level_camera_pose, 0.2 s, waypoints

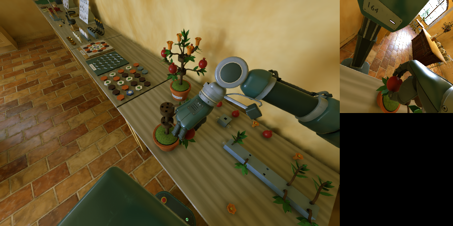R 61 376 204, -3 100 4, -86 0 -50, 41, tips 15 15 124, 24 70 125, 7 71 125, -10 43 56, -22 42 51. Base. Camera 1512, 0 79 61, 100 0 0
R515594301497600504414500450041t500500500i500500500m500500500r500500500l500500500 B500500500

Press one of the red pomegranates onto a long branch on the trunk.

R515596301497600504414500450026t501522496i499489497m500490497l501499501
